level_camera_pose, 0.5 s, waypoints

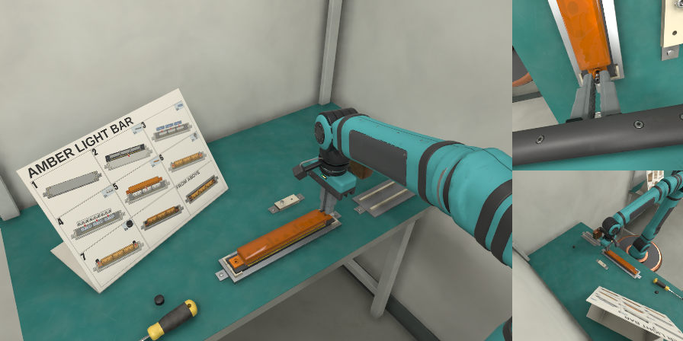R 168 678 700, -1 100 0, -54 0 84, 8. Camera 732, 0 63 78, 100 1 0
R542670425499600500446500584008

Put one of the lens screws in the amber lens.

R542672425499600500446500584000
